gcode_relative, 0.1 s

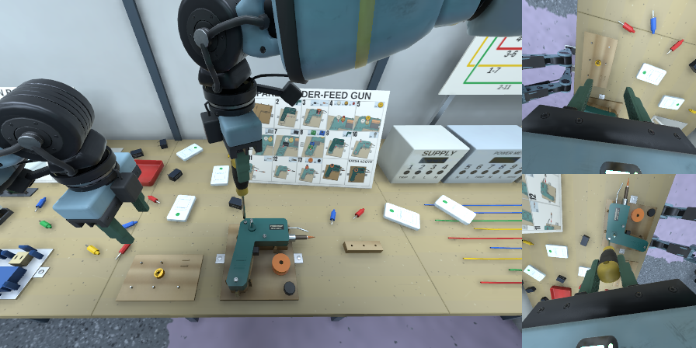R 464 38 249, 1 -1 -100, -93 -36 0, 31. L 397 236 177, -1 0 -100, 100 0 -1, 57. Base. Head 0 45. Camera 201 0 497, 71 0 -71, 0 -100 0

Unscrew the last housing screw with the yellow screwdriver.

T1 G91 G1 X-0.1 Y0.2 Z-1.4 A0.0 B0.0 C11.6 S0.3
